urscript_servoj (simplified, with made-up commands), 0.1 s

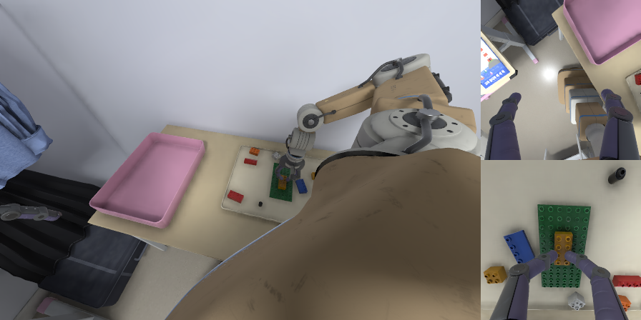R joints 81 85 -119 120 -54 -20 88, 201 -459 796, 1 0 -100, 86 52 1, 10, tips 0 -13 146, 0 14 147. L joints 125 20 -108 94 -83 32 -110, 400 194 1090, 0 0 -100, 0 -100 0, 126, tips 0 75 146, 0 -74 147. Torso joints 525. Base. Head -45 51. Camera 73 -56 1389, 44 -44 -78, -71 -71 0
right: servoj([1.4089, 1.4836, -2.0853, 2.1004, -0.9427, -0.3486, 1.5336])
right: rq_move(234)
right: set_thumb([0.000, -0.013, 0.146])
right: set_index([0.000, 0.014, 0.147])
left: servoj([2.1867, 0.3559, -1.8799, 1.6378, -1.4538, 0.5514, -1.9148])
left: rq_move(0)
left: set_thumb([0.000, 0.075, 0.146])
left: set_index([0.000, -0.074, 0.147])
set_torso([0.525])
set_base([0.000, 0.000, 0.0000])
set_head([-0.7841, 0.8905])

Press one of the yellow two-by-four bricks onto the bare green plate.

right: servoj([1.4065, 1.4813, -2.0865, 2.0975, -0.9388, -0.3488, 1.5325])
right: rq_move(252)
right: set_thumb([0.000, -0.008, 0.146])
right: set_index([0.000, 0.009, 0.147])
set_base([0.000, 0.000, 0.0003])
